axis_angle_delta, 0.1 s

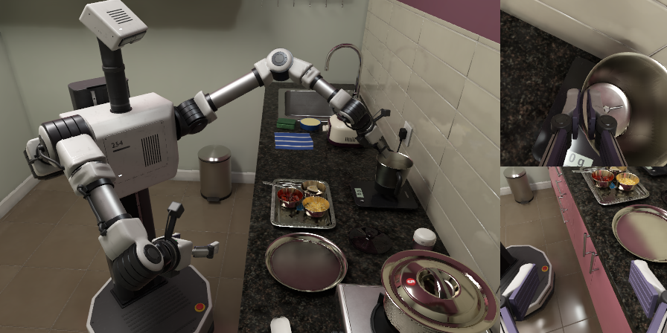R 599 -82 213, -39 78 -48, 88 47 6, 90. L 595 739 164, 39 52 -76, 90 -40 18, 7. Camera 1173 -418 801, -65 57 -50, 66 76 0

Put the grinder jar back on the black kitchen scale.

right position: 0.0 0.0 0.0; gripper: 9.0
left position: -0.2 0.5 -1.9; rotation: 0.14 -0.54 0.83 0.9; gripper: 0.0
